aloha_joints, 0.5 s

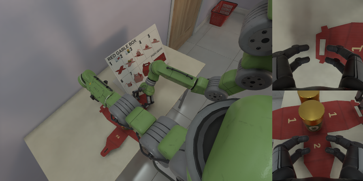R joints -6 -21 29 90 72 -105 50, 414 -3 37, 10 64 -77, 99 -14 0, 40, tips 19 -28 131, 18 28 131, -18 28 130, -18 -28 130. L joints -9 33 28 22 31 -101 40, 631 110 27, -1 0 -100, -100 1 1, 41, tips 19 29 131, 18 -29 131, -18 -28 130, -18 28 130. Torso joints 753. Base. Camera 162 263 791, 37 -37 -85, -81 -57 -10
[-0.158, 0.585, 0.488, 0.384, 0.542, -1.758, 0.695, 0.33, 0.019, 0.029, 0.131, 0.018, -0.029, 0.131, -0.018, -0.028, 0.130, -0.018, 0.028, 0.130, -0.113, -0.359, 0.510, 1.569, 1.250, -1.836, 0.868, 0.32, 0.019, -0.028, 0.131, 0.018, 0.028, 0.131, -0.018, 0.028, 0.130, -0.018, -0.028, 0.130, 0.753, 0.000, 0.000, 0.000]

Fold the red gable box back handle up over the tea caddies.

[-0.155, 0.581, 0.491, 0.386, 0.543, -1.759, 0.693, 0.32, 0.019, 0.029, 0.131, 0.018, -0.028, 0.131, -0.018, -0.028, 0.130, -0.018, 0.028, 0.130, -0.113, -0.359, 0.511, 1.569, 1.249, -1.836, 0.869, 0.31, 0.019, -0.028, 0.131, 0.018, 0.028, 0.131, -0.018, 0.028, 0.131, -0.018, -0.027, 0.131, 0.753, 0.000, 0.000, 0.000]
